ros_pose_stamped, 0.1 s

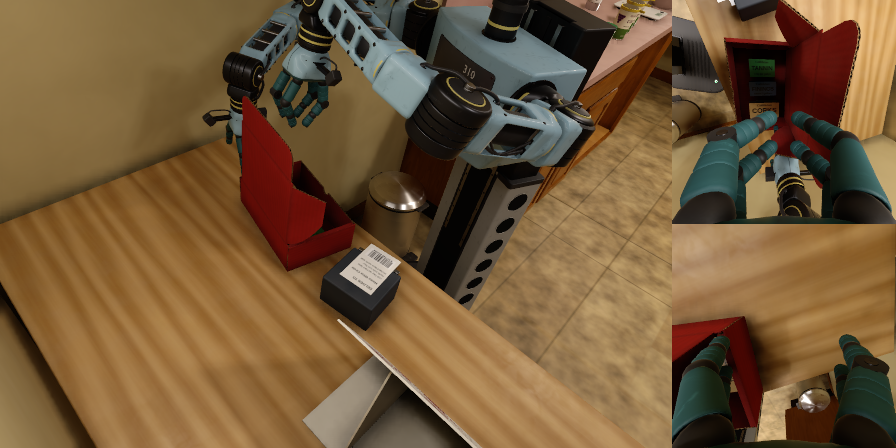R 521 -202 872, 1 -5 -100, 6 -100 5, 112, tips 18 -65 132, 19 66 131, -19 67 131, -19 -68 130. L 457 -25 1082, 20 4 -98, 96 18 21, 14, tips 19 15 131, 19 -15 131, -19 -15 131, -19 15 131. Base. Camera 714 689 1541, -34 -63 -70, -92 37 11
right_pose: {position: {x: 0.5210, y: -0.2020, z: 0.8724}, orientation: {x: 0.999, y: 0.030, z: 0.007, w: 0.023}}
right_gripper: {position: 0.1117}
right_thumb: {thumb_x: 0.0182, thumb_y: -0.0649, thumb_z: 0.1317}
right_index: {index_x: 0.0186, index_y: 0.0658, index_z: 0.1312}
right_middle: {middle_x: -0.0186, middle_y: 0.0666, middle_z: 0.1313}
right_ring: {ring_x: -0.0186, ring_y: -0.0682, ring_z: 0.1303}
left_pose: {position: {x: 0.4570, y: -0.0251, z: 1.0816}, orientation: {x: 0.635, y: 0.765, z: 0.081, w: 0.066}}
left_gripper: {position: 0.0139}
left_thumb: {thumb_x: 0.0186, thumb_y: 0.0151, thumb_z: 0.1311}
left_index: {index_x: 0.0186, index_y: -0.0150, index_z: 0.1314}
left_middle: {middle_x: -0.0186, middle_y: -0.0151, middle_z: 0.1314}
left_ring: {ring_x: -0.0186, ring_y: 0.0152, ring_z: 0.1308}
base: {forward: 0.0000, left: 0.0000, turn_left: 0.000}

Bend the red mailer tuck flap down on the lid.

right_pose: {position: {x: 0.5214, y: -0.2019, z: 0.8637}, orientation: {x: 0.999, y: 0.031, z: 0.000, w: 0.043}}
right_thumb: {thumb_x: 0.0192, thumb_y: -0.0685, thumb_z: 0.1302}
right_index: {index_x: 0.0186, index_y: 0.0657, index_z: 0.1314}
right_middle: {middle_x: -0.0186, middle_y: 0.0665, middle_z: 0.1314}
right_ring: {ring_x: -0.0186, ring_y: -0.0624, ring_z: 0.1322}
left_pose: {position: {x: 0.4950, y: -0.0179, z: 1.1137}, orientation: {x: 0.637, y: 0.767, z: 0.061, w: 0.047}}
left_thumb: {thumb_x: 0.0186, thumb_y: 0.0153, thumb_z: 0.1312}
left_index: {index_x: 0.0186, index_y: -0.0149, index_z: 0.1315}
left_middle: {middle_x: -0.0186, middle_y: -0.0148, middle_z: 0.1313}
left_ring: {ring_x: -0.0186, ring_y: 0.0159, ring_z: 0.1311}
